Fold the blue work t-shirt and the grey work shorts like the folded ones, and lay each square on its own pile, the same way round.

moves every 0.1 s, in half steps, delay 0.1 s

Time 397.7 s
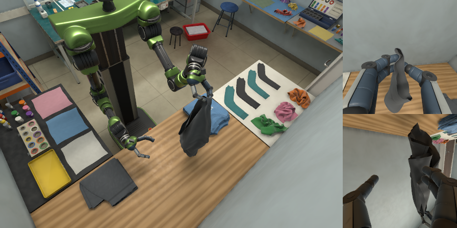C558 R490776355597517482518500598094t500444646i512555647m488555647e393779455 L557674376545540420413500451000t500503641i512491645m488491645e529732454

hold
hold
hold
hold
hold
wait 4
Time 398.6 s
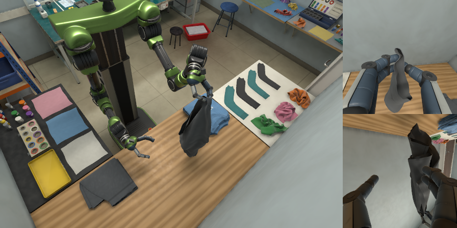C558 R490776355597517482518500598094t500444646i512555647m488555647e393779455 L557674376545540420413500451000t500503641i512491645m488491645e529732454

hold
hold
hold
hold
hold
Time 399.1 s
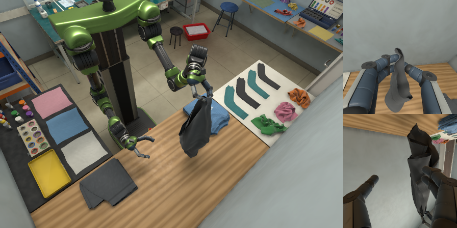C558 R490776355597517482518500598094t500444646i512555647m488555647e393779455 L557674376545540420413500451000t500503641i512491645m488491645e529732454

hold
hold
hold
hold
hold
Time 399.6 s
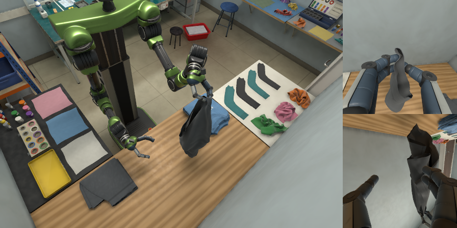C558 R490776355597517482518500598094t500444646i512555647m488555647e393779455 L557674376545540420413500451000t500503641i512491645m488491645e529732454

hold
hold
hold
hold
hold
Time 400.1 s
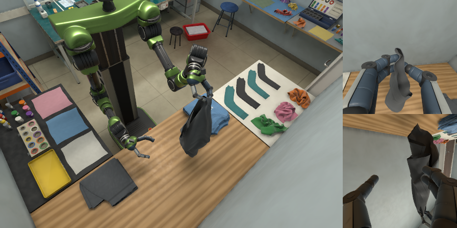C558 R490776355597517482518500598094t500444646i512555647m488555647e393779455 L557674376545540420413500451000t500503641i512491645m488491645e529732454

hold
hold
hold
hold
hold
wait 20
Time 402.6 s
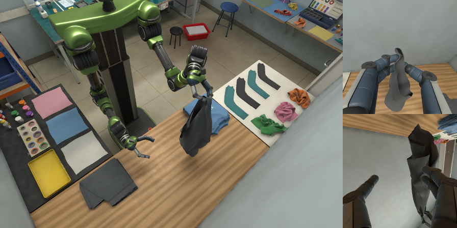C558 R490776355597517482518500598094t500444646i512555647m488555647e393779455 L557674376545540420413500451000t500503641i512491645m488491645e529732454

hold
hold
hold
hold
hold
hold
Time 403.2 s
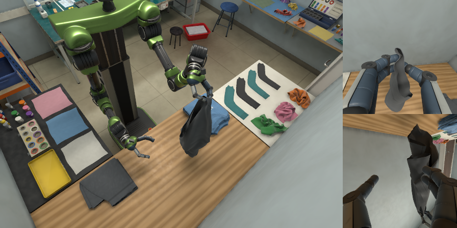C558 R490776355597517482518500598094t500444646i512555647m488555647e393779455 L557674376545540420413500451000t500503641i512491645m488491645e529732454

hold
hold
hold
hold
hold
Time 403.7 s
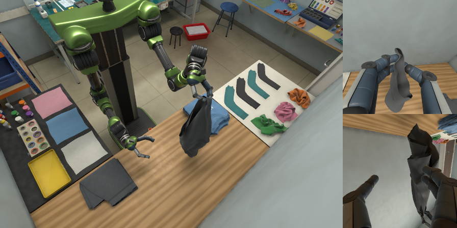C558 R490776355597517482518500598094t500444646i512555647m488555647e393779455 L557674376545540420413500451000t500503641i512491645m488491645e529732454

hold
hold
hold
hold
hold
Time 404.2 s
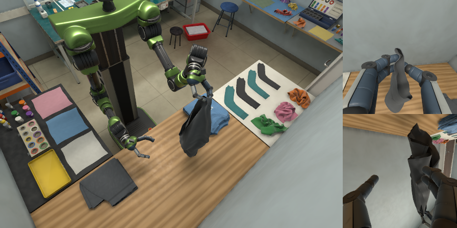C558 R490776355597517482518500598094t500444646i512555647m488555647e393779455 L557674376545540420413500451000t500503641i512491645m488491645e529732454

hold
hold
hold
hold
hold
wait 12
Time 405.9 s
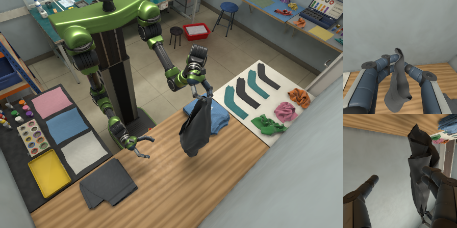C558 R490776355597517482518500598094t500444646i512555647m488555647e393779455 L557674376545540420413500451000t500503641i512491645m488491645e529732454

hold
hold
hold
hold
hold
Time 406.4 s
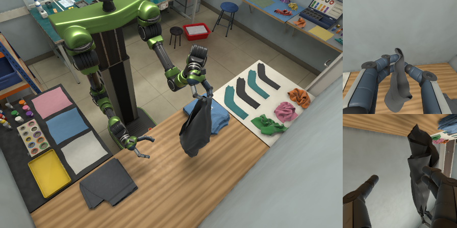C558 R490776355597517482518500598094t500444646i512555647m488555647e393779455 L557674376545540420413500451000t500503641i512491645m488491645e529732454

hold
hold
hold
hold
hold
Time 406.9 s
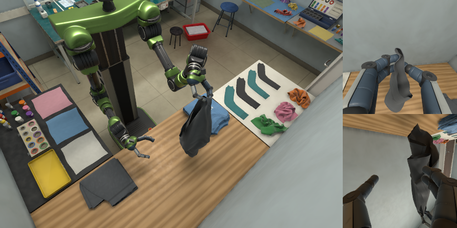C558 R490776355597517482518500598094t500444646i512555647m488555647e393779455 L557674376545540420413500451000t500503641i512491645m488491645e529732454

hold
hold
hold
hold
hold
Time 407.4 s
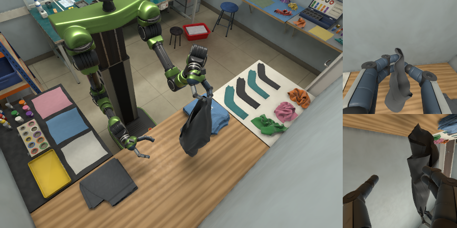C558 R490776355597517482518500598094t500444646i512555647m488555647e393779455 L557674376545540420413500451000t500503641i512491645m488491645e529732454

hold
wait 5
R501496502500498500500
R502494501502496499500t500499500m500501500
R508490500502492499500t500502500i500498500m500498500
R513486501503486497500t500501500i500499500m500499500
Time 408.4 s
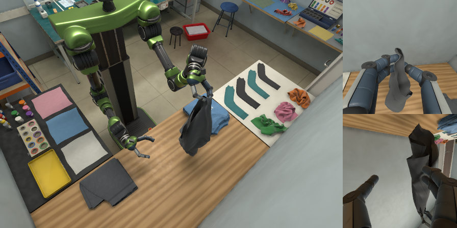C558 R491776355597518483517500598094t500444646i512555647m488555647e394780455 L557674376545540420413500451000t500503641i512491645m488491645e529732454

R520482498503480497500t500504500i500497500m500497500
R527478499503474497500t500501500i500499500m500498500
R532472497505468496500t500503500i500498500m500498500
R534468496505464496500t500508500i500493500m500494500
R536466496507462496500t500501500i500499500m500499500
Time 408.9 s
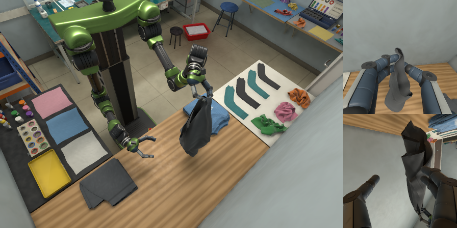C558 R495773355599516498503497600089t500446646i512553647m488552647e398780447 L557674376545540420413500451000t500503641i512491645m488491645e529732454

R538464495507462496500t500506500i500494500m500494500
R539464497507462496500t500498500i500501500m500500499
R541464497505462496500m500501500
R541464497505460496500t500499500i500501500m500501500
R541464497507460496500t500498499
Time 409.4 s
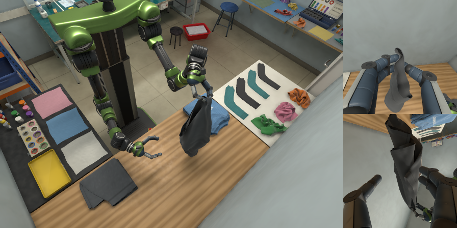C558 R504766354596512526475492596081t500450646i512549647m488549647e407778431 L557674376545540420413500451000t500503641i512491645m488491645e529732454

R540464495507462496500t500504500i500496500m500495500
R539466497507462496500t500502500i500498500m500497500
R541466497505462496500t500504500i500497500m500497500
R541466499506462498500t500511499i500492499m500492499
R541464497506462498500t500502500i500498500m500498500
